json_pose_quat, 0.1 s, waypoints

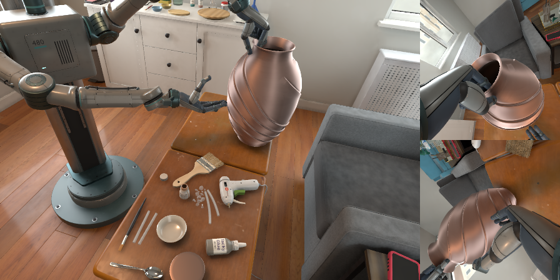R 592 389 217, 29 80 53, 39 41 -83, 93, tips 14 -10 122, 21 103 119, 4 105 123, -13 106 120, -28 101 98. L 643 486 362, -1 0 -100, -49 -87 1, 1, tips 15 -39 121, 24 -55 121, 7 -55 122, -9 -30 72, -17 -31 63. Camera 1169 -124 661, -57 49 -65, 62 78 5
{"right": {"position": [0.592, 0.389, 0.217], "rotation": [0.838, -0.484, 0.028, -0.250], "gripper": 0.093, "thumb": [0.014, -0.010, 0.122], "index": [0.021, 0.103, 0.119], "middle": [0.004, 0.105, 0.123], "ring": [-0.013, 0.106, 0.120], "little": [-0.028, 0.101, 0.098]}, "left": {"position": [0.643, 0.486, 0.362], "rotation": [0.003, 0.968, -0.252, -0.005], "gripper": 0.001, "thumb": [0.015, -0.039, 0.121], "index": [0.024, -0.055, 0.121], "middle": [0.007, -0.055, 0.122], "ring": [-0.009, -0.030, 0.072], "little": [-0.017, -0.031, 0.063]}}

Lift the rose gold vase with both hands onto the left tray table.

{"right": {"position": [0.593, 0.389, 0.217], "rotation": [0.839, -0.483, 0.028, -0.249], "thumb": [0.015, -0.009, 0.122], "index": [0.021, 0.104, 0.119]}, "left": {"position": [0.643, 0.487, 0.362], "rotation": [0.002, 0.966, -0.258, -0.004], "gripper": 0.000, "thumb": [0.023, -0.081, 0.092], "index": [0.018, -0.033, 0.110], "middle": [0.004, -0.033, 0.108], "ring": [-0.008, -0.028, 0.067], "little": [-0.016, -0.030, 0.059]}}
